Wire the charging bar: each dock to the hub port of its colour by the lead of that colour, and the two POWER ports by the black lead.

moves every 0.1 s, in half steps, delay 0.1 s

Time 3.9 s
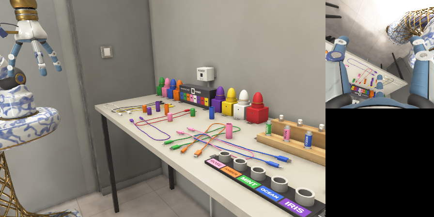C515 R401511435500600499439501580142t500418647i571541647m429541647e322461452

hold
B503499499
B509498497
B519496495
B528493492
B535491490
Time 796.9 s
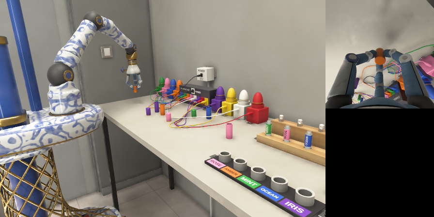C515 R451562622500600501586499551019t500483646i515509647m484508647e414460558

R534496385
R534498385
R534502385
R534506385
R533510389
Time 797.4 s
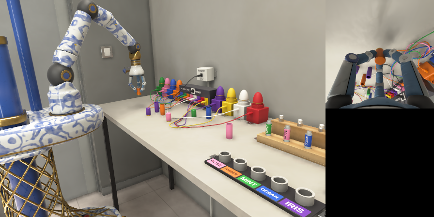C515 R460562592500600501586499552019t500483646i515509647m484508647e414451542

R531524397
R526540413
R516546449
R505540482
R500524498
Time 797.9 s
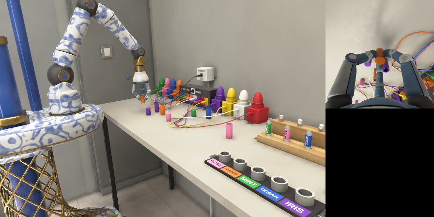C515 R466570571500600501586500552018t500483646i515509647m484508647e419451537

R500508500
hold
hold
R498508502
R496518504498502500500
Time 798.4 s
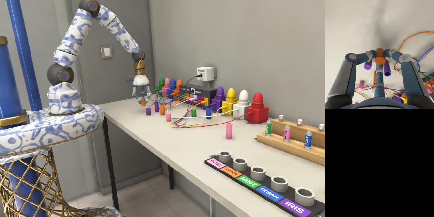C515 R466573571500600500586500551018t500483646i515509647m484508647e420452538

R496526504
R498528502
R500524500
R500520500
R500514500
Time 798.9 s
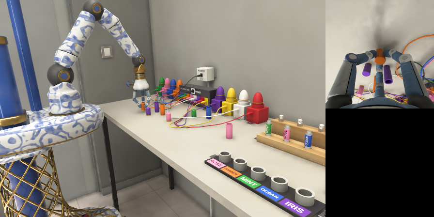C515 R465580571500600500586500551018t500483646i515509647m484508647e423455541

R498510498
R500506500
R500502500
hold
hold
hold
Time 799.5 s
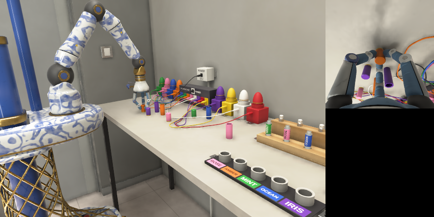C515 R465581571500600500586500551018t500483646i515509647m484508647e423456542

R500500500
R500502500
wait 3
R500500500
R500502500
hold
